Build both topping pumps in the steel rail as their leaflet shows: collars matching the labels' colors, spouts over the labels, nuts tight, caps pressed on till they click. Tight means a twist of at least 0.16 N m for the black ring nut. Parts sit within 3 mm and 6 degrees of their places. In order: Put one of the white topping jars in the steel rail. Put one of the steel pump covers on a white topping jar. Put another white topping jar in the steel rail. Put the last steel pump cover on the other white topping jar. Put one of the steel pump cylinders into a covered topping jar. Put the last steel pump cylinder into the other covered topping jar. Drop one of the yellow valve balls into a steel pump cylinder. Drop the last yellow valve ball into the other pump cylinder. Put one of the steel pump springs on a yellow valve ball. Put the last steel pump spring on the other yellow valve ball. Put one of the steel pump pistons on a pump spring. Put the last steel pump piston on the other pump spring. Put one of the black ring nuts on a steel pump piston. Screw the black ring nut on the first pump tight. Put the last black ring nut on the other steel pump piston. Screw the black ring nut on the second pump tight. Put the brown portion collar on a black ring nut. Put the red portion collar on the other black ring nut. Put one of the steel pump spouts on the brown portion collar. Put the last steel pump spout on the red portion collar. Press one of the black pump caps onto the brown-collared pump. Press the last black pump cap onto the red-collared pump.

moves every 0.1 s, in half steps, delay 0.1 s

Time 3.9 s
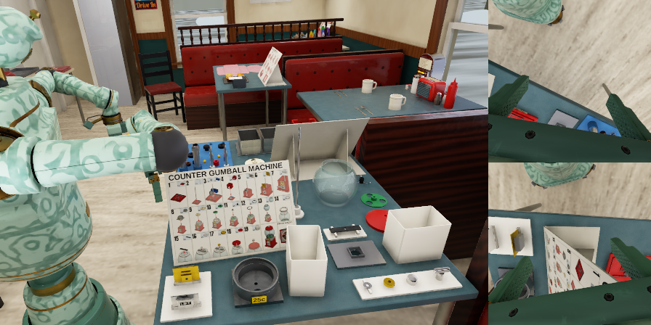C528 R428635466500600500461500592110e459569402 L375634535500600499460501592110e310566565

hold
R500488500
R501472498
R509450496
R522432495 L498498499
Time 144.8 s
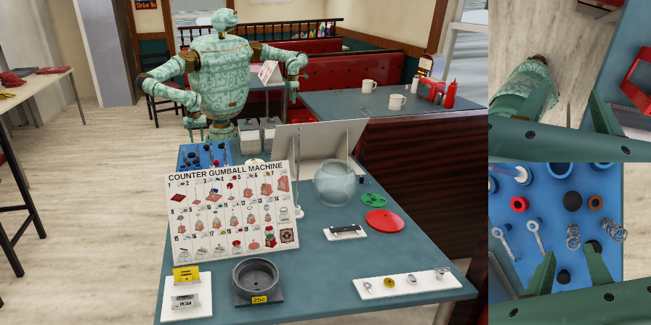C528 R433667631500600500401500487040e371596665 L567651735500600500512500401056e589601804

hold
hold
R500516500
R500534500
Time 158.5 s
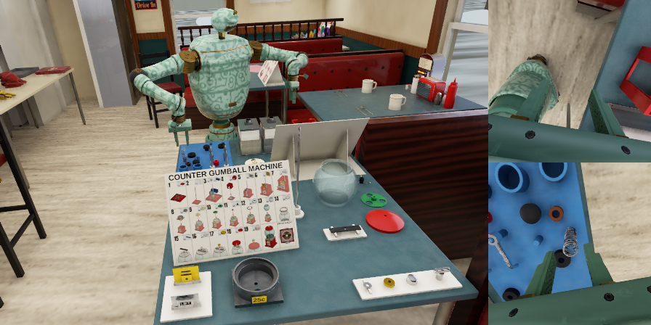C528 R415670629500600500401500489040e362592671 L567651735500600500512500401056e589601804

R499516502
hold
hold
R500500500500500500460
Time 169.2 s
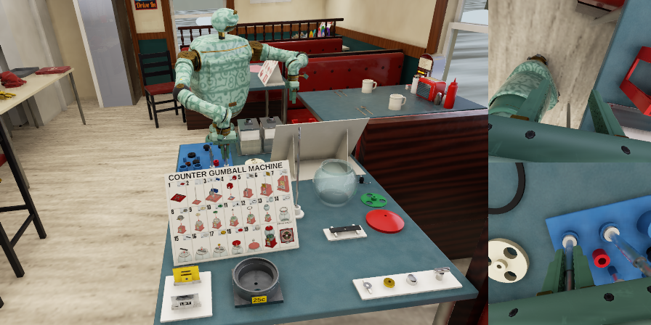C528 R470679606500600500401500488012e418609654 L567651735500600500512500401056e589601804

R499452502
R501454503
R505440508
R514422516
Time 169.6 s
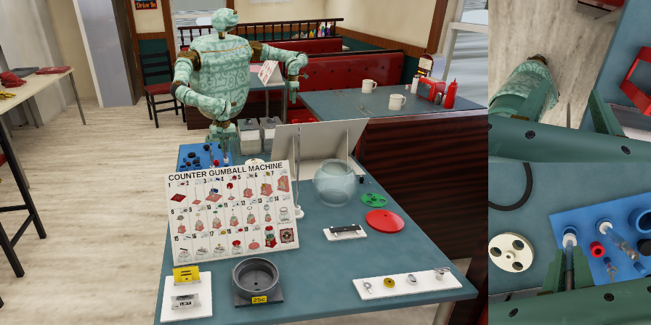C528 R470669606500600500401500488012e416604653 L567651735500600500512500401056e589601804

R532410536
R553410559
R571426579e525478497
R582446591
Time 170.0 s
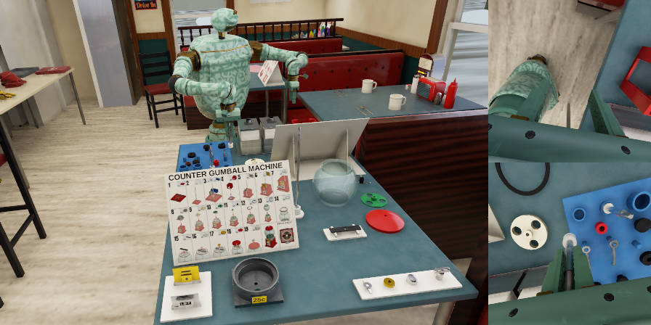C528 R476653613500600499401500488012e415596651 L567651735500600500512500401056e589601804

R586460596
R589464595
R589464595
R588464597
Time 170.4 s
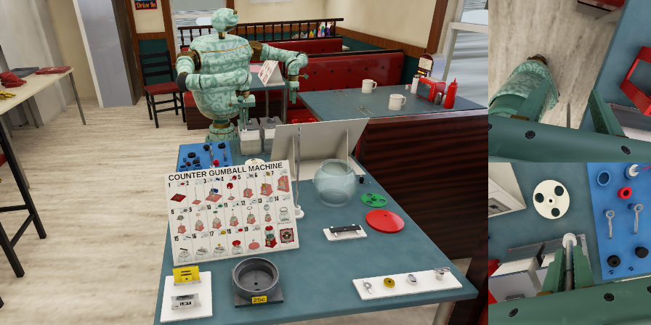C528 R496643634500600500401500488012e425594651 L567651735500600500512500401056e589601804

R586462596
R588464597
R587464594500500500500
R583468590
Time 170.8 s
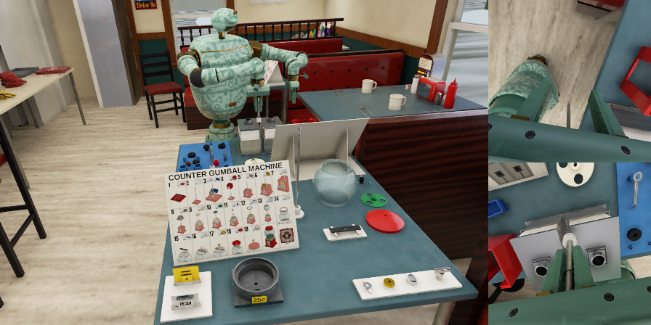C528 R513636651500600500401500488012e442590655 L567651735500600500512500401056e589601804

R571476575e571492537
R553492559e557504533
R533512537
R516526519
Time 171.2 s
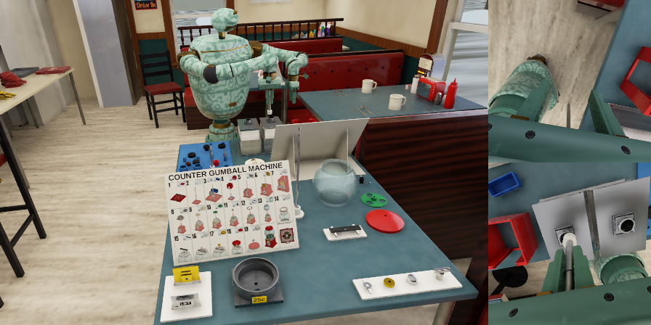C528 R529632668500600500401500489012e457588662 L567651735500600500512500401056e589601804

R505522508
hold
hold
hold
R500502500
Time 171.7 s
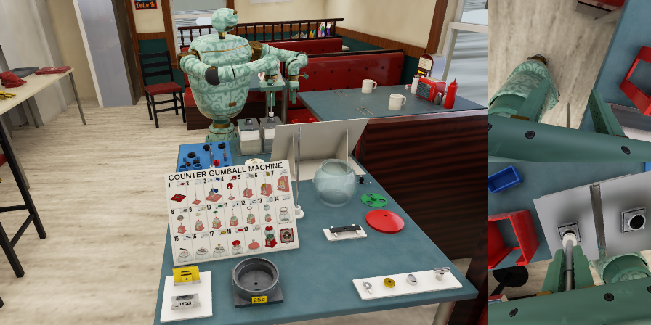C528 R530636669500600500401500489012e459591664 L567651735500600500512500401056e589601804

R498506499
R498510499e501498498
R498510499e498494496
R500510500
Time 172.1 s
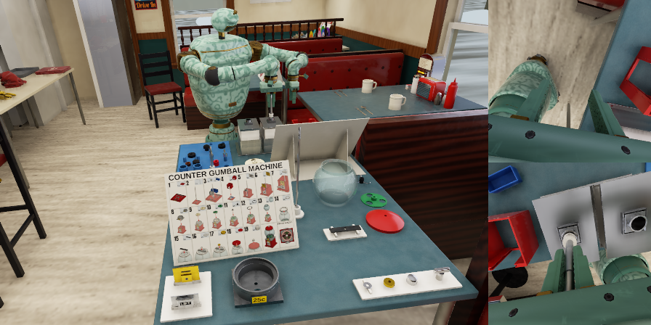C528 R530637669500600500401500488012e459591664 L567651735500600500512500401056e589601804

R499508502
R499506502
hold
hold
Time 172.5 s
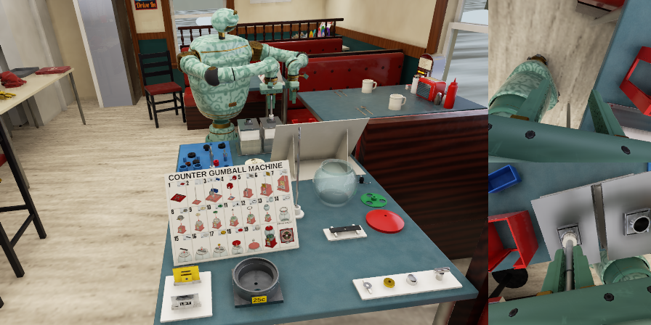C528 R530639669500600500401500488012e459591664 L567651735500600500512500401056e589601804

hold
R499516502
R500532500
R500542500
R500540500
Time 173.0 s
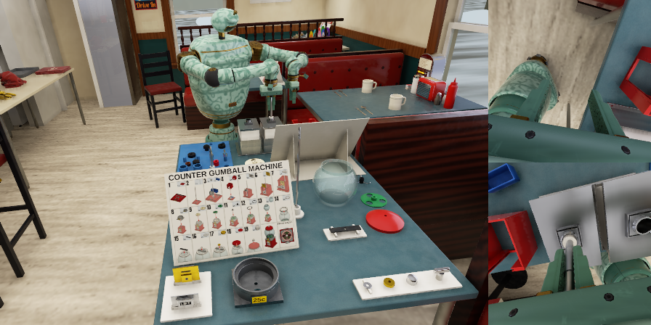C528 R530642669500600500401500488012e459593664 L567651735500600500512500401056e589601804

R499534502
R499524502
R499514502
hold
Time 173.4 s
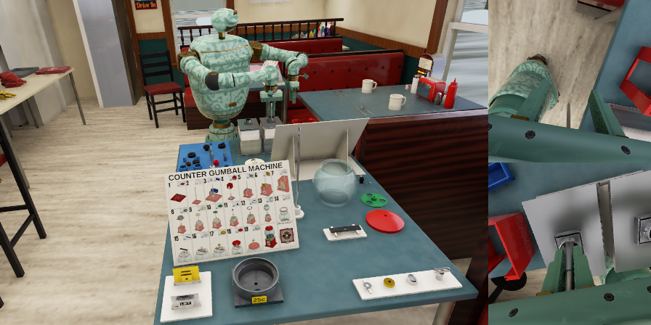C528 R530649669500600500401500488012e459598664 L567651735500600500512500401056e589601804

hold
hold
R498498499500500500516
hold
hold
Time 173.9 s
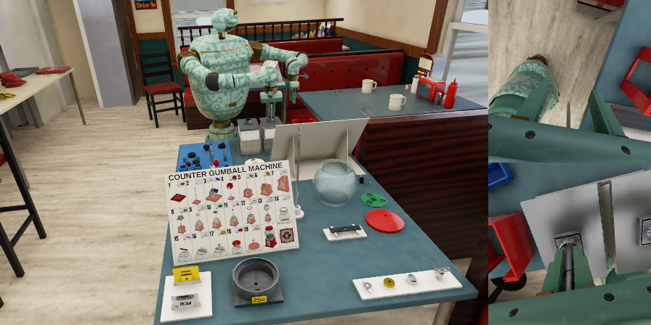C528 R530651669500600500401500488014e459598665 L567651735500600500512500401056e589601804

hold
R499486502
R499466502
R500446500
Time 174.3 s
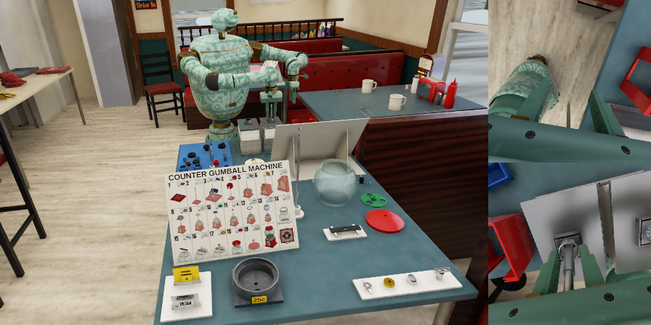C528 R530650669500600500401500488028e459598664 L567651735500600500512500401056e589601804

R499436502
R499438502
R497450501
R495454497
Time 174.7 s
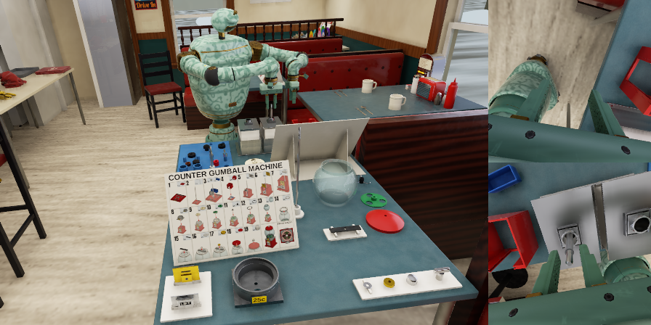C528 R530638669500600500401500488028e459590664 L567651735500600500512500401056e589601804

R490450494
R477456481500500500503
R456472465
R436498448
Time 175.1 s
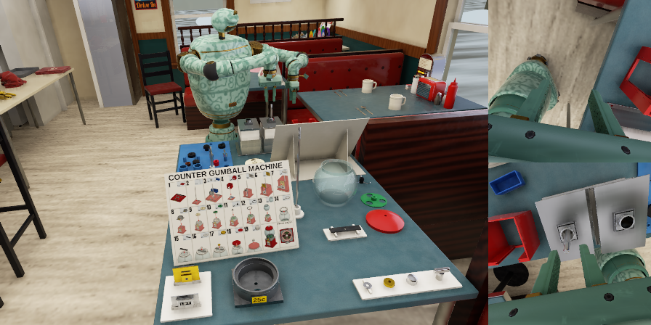C528 R528628667500600500401500489031e457584662 L567651735500600500512500401056e589601804

R421522434
R411538423e412530464
R408540421
R407540423
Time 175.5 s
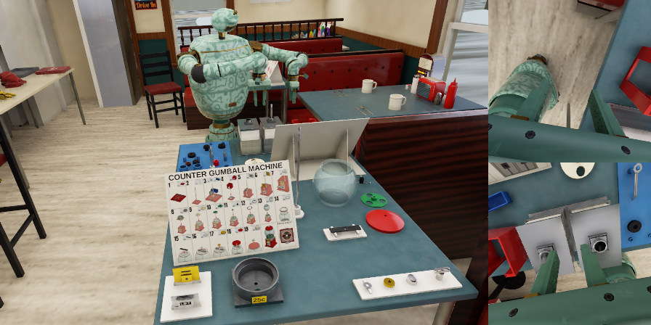C528 R515630656501600500401501488031e441586654 L567651735500600500512500401056e589601804

R407542423
R408542421
R408540421
R405540422
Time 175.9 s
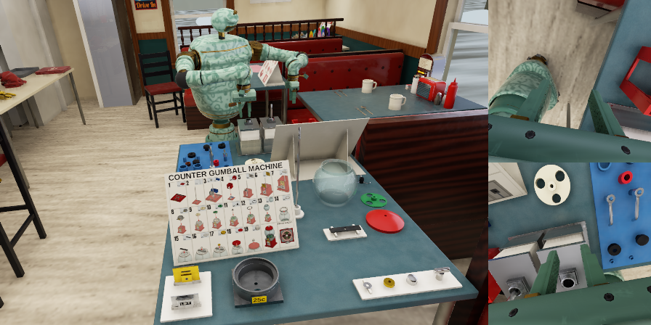C528 R496639640500600500401500488031e423591651 L567651735500600500512500401056e589601804

R405540422
R408542421
R408542421
R411540423
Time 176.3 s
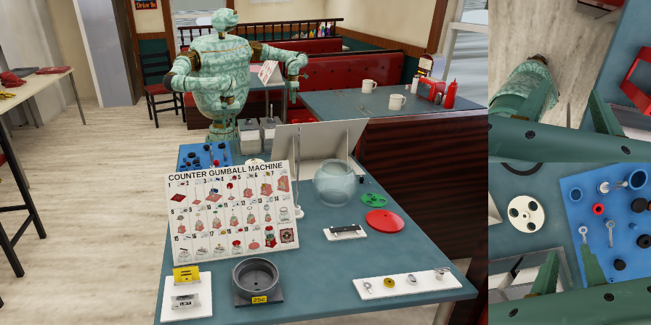C528 R476648624500600500401500488031e408594651 L567651735500600500512500401056e589601804

R417536429
R430530442
R451520458498500499500
R473510476
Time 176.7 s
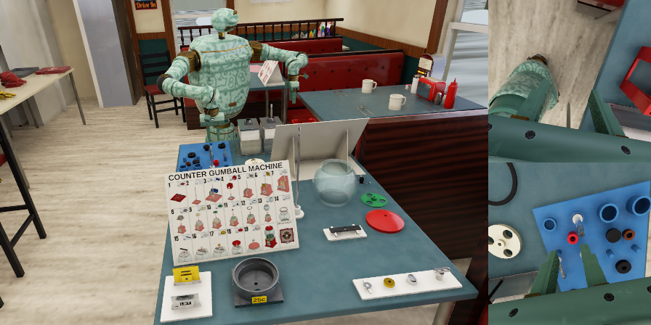C528 R456657607500600501401500488031e400596652 L567651735500600500512500401056e589601804

R489504491
hold
hold
hold
hold
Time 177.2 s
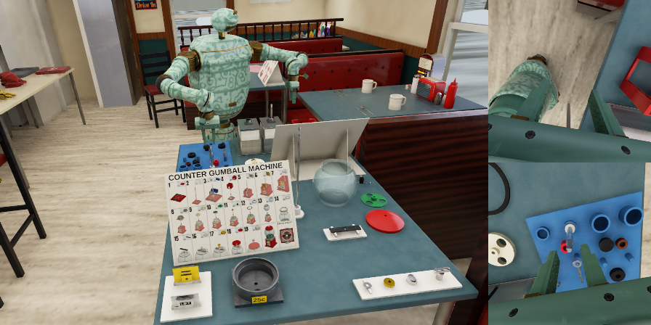C528 R452658604500600500401500488031e399596653 L567651735500600500512500401056e589601804

R499516502
R499536502
R500554500
R500558500
R500558500
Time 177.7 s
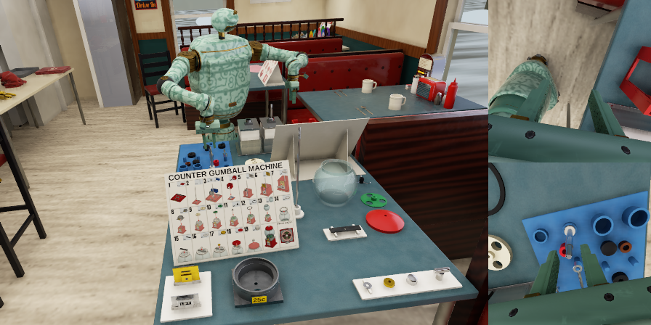C528 R452665604500600500401500488031e400599653 L567651735500600500512500401056e589601804

R500554500
R500546500
R499534502
R499516502
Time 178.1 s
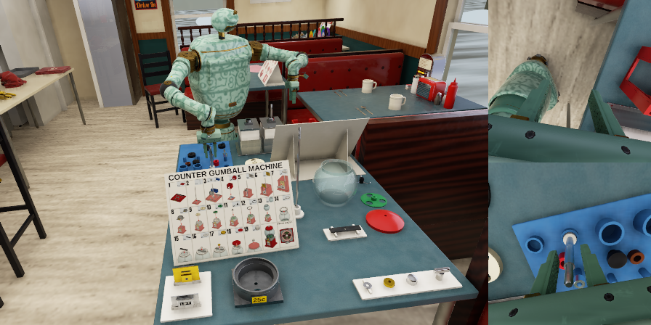C528 R452677604500600500401500488031e403605654 L567651735500600500512500401056e589601804

hold
R500498500
R500498500500502500469
hold
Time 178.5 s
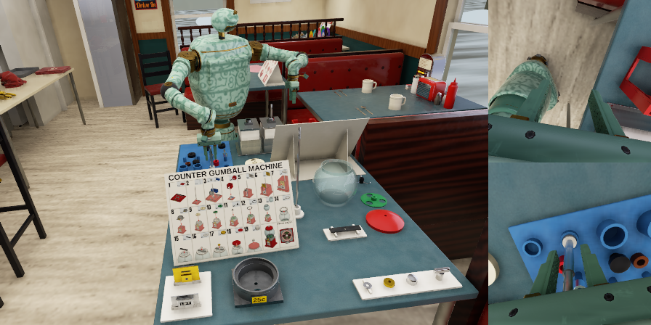C528 R452679604500600500401500488031e403606654 L567651735500600500512500401056e589601804

R500498500500500500500
hold
hold
hold
R501478503
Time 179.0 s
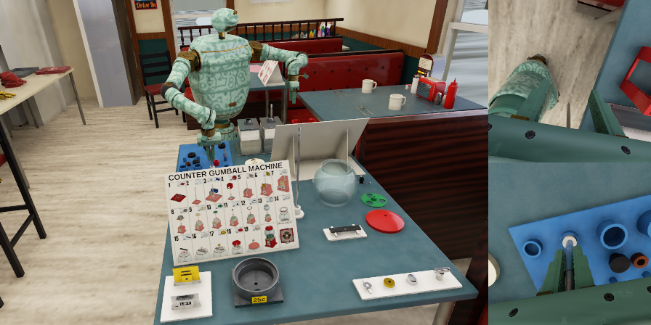C528 R452679604500600500401500489012e403606654 L567651735500600500512500401056e589601804

R499460502
R499456502
R499460502
R505452508
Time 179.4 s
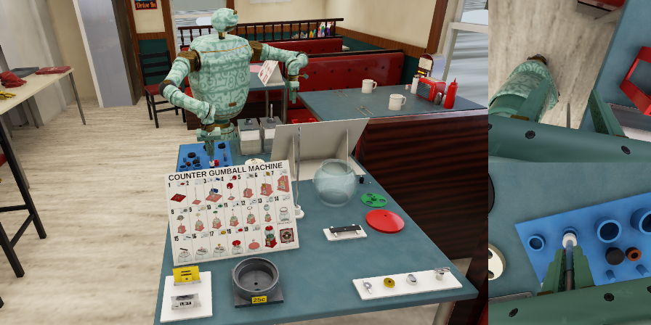C528 R452672604500600500401500489012e402603653 L567651735500600500512500401056e589601804

R511438516
R527430540
R544430562
R556440580
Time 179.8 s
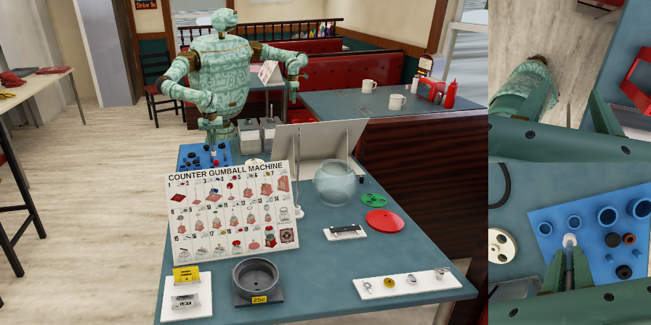C528 R457659610500600499401500489012e399598653 L567651735500600500512500401056e589601804

R564450590
R568454594
R568454594
R570454595e545496493
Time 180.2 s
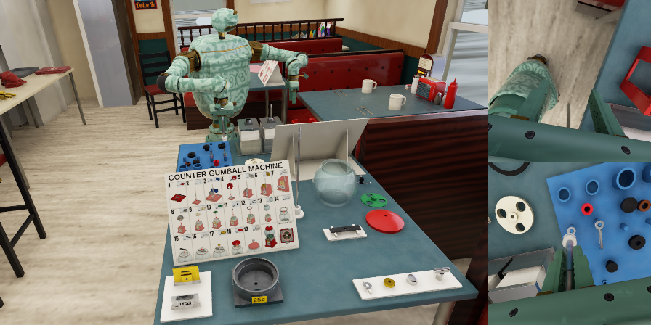C528 R470649627500600499401500489012e401594652 L567651735500600500512500401056e589601804

R570452595
R568454592
R567454593
R567454593502498501500
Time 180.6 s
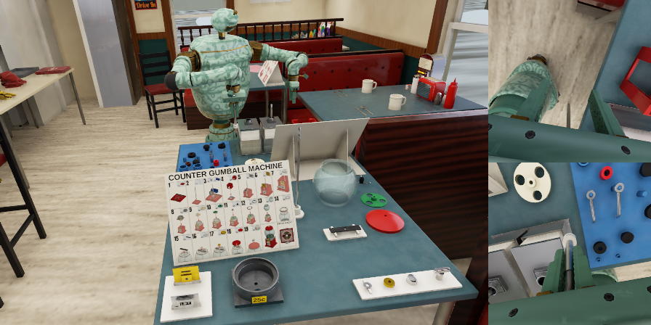C528 R485639646500600499401500489012e411592650 L567651735500600500512500401056e589601804

R562460586
R551474569
R538490552
R522510533
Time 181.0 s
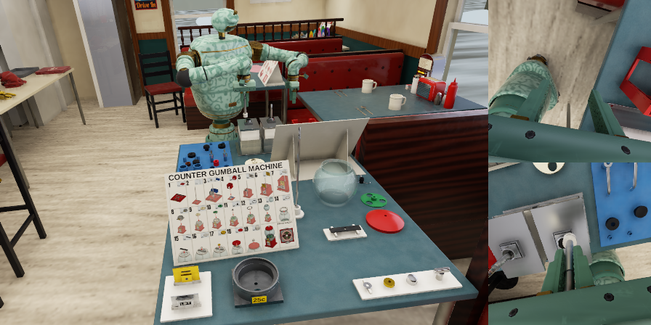C528 R497632663500600500401500488012e426589651 L567651735500600500512500401056e589601804

R511524516
R504520505
hold
R499500502
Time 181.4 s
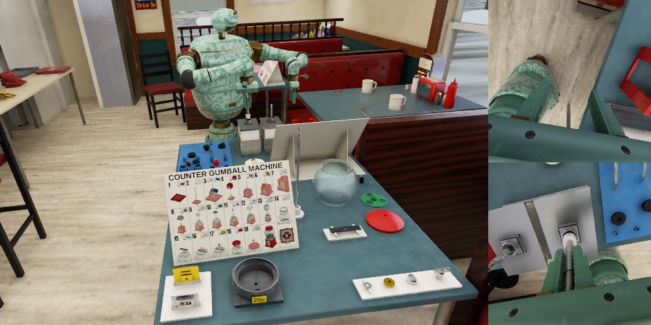C528 R499636666500600500401500488012e430591652 L567651735500600500512500401056e589601804

hold
hold
R500502500
R499508502
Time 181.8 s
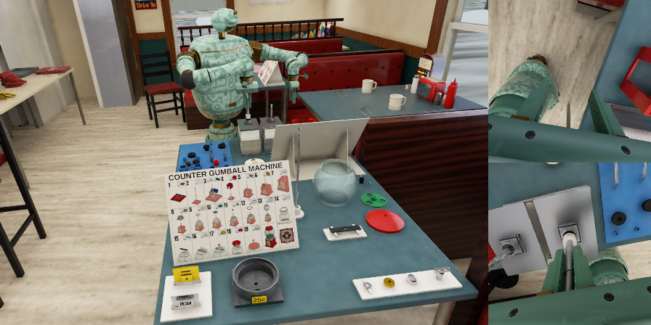C528 R499636666500600500401500488012e430592652 L567651735500600500512500401056e589601804

R499510502
R498510499
R498510499
R499510502
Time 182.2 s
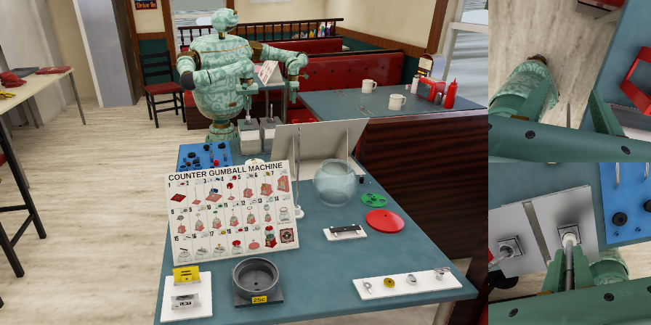C528 R499638666500600500401500488012e429593652 L567651735500600500512500401056e589601804

hold
hold
hold
R500516500
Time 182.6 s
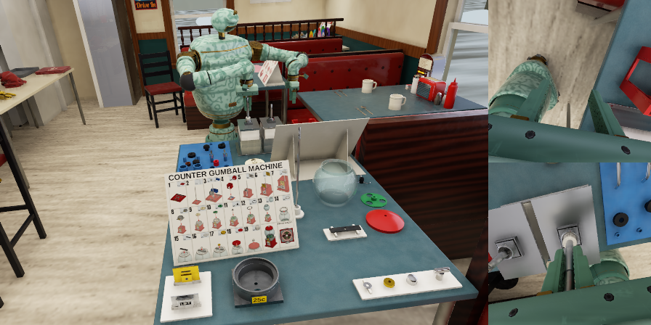C528 R499639666500600500401500488012e429594652 L567651735500600500512500401056e589601804

R500532500
R500542500
R499540502
R499534502
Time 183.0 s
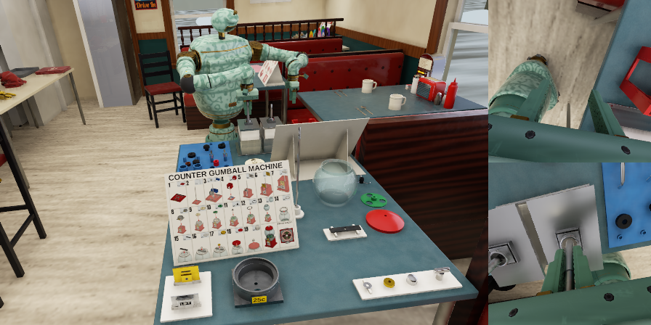C528 R499645666500600500401500488012e429597652 L567651735500600500512500401056e589601804

R499524502
R500512500
hold
hold
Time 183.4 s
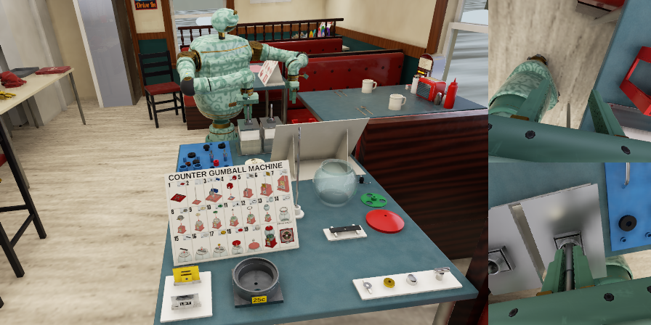C528 R499651666500600500401500488012e429600653 L567651735500600500512500401056e589601804

hold
R499500502500502500516
hold
R499498502500500500500
hold
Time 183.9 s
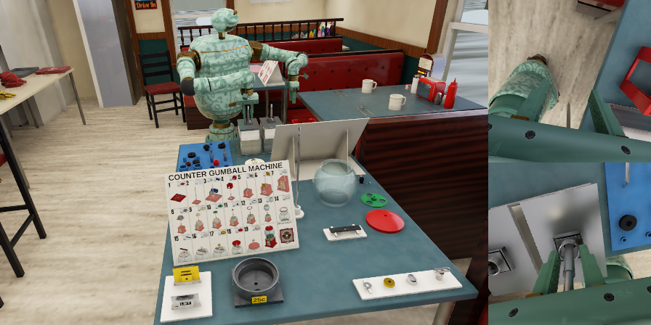C528 R499651666500600500401500489028e429600653 L567651735500600500512500401056e589601804

R500486500
R500466500
R499446502
R497436501
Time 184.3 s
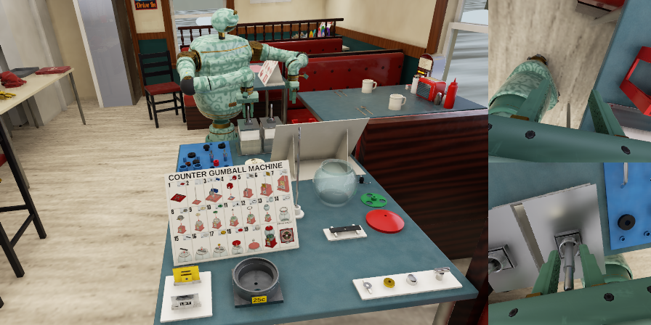C528 R499648666500600500401500489028e429598652 L567651735500600500512500401056e589601804

R497438501e504470498
R498450499
R496456500
R488450497
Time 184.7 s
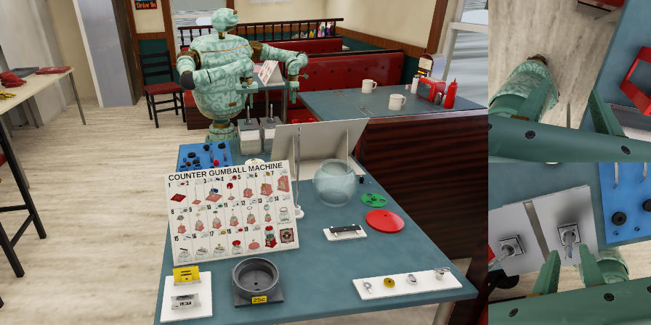C528 R499636666500600500401500489028e429592652 L567651735500600500512500401056e589600804

R475452494500492500530
R465468492500480500500
R455490489499460502500
R448504484499438502500
